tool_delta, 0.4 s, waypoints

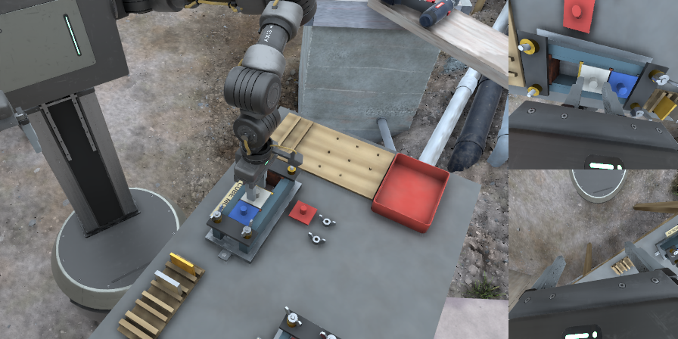R -452 579 513, 0 100 0, 85 0 53, 110. L 10 783 601, 0 100 0, -51 0 -86, 34. Base. Camera 1716, 1 76 64, 100 -1 0

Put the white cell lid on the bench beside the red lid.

R500500500 L500500509500500500500
